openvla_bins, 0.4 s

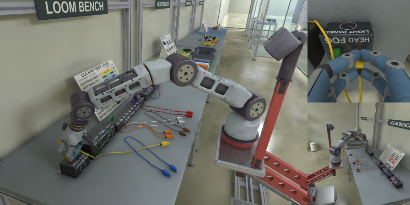R -339 205 867, -36 78 51, -32 41 -85, 0, tips 18 -3 146, 18 7 147, -18 10 147, -18 -8 147. Base. Camera 679, 4 -90 -44

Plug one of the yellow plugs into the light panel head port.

131 132 129 128 128 128 0 128 128 128 128 128 128 128 128 128 128 128 128 128 128 128
